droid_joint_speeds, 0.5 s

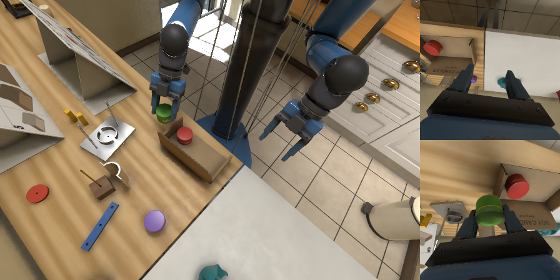R joints -17 -29 127 -5 -73 11, 342 -153 110, 43 5 -90, -11 99 0, 55. L joints 6 -28 142 12 -92 -26, 333 197 194, 39 -16 -91, 38 93 0, 70. Torso joints 774. Base. Camera 654 86 634, -49 -11 -87, -43 89 13

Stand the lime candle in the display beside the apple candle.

[-0.15, 0.13, -0.09, 0.24, -0.04, -0.55, 0.52, 0.00, 0.00, 0.00, 0.00, 0.00, 0.00, 0.25, 0.000, 0.000, 0.000, 0.000]
